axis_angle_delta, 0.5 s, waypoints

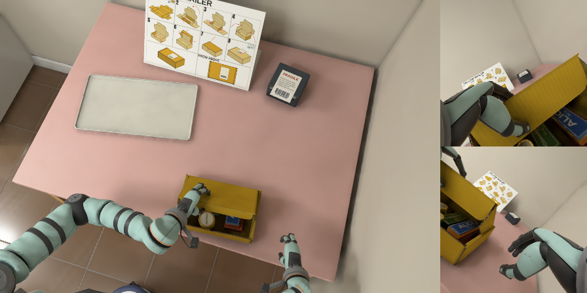R 584 -289 922, 18 27 -95, 90 33 27, 26, tips 13 20 105, 18 59 105, 4 58 105. L 570 -27 934, 42 -22 -88, -89 -31 -34, 38, tips 13 -13 105, 18 -62 106, 3 -65 106. Base. Camera 351 -233 2080, 31 21 -93, 56 -83 0

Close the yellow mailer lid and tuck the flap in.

right position: 0.1 0.1 -0.1; rotation: -0.83 -0.02 0.56 1.3; gripper: 2.6; thumb: 0.0 0.0 0.0; index: 0.0 0.0 0.1; middle: 0.0 0.0 0.1
left position: 0.1 0.0 -0.1; gripper: 2.3; thumb: 0.0 -0.2 0.0; index: 0.0 0.3 0.0; middle: 0.0 0.1 0.0
base: 0.0 0.0 0.0
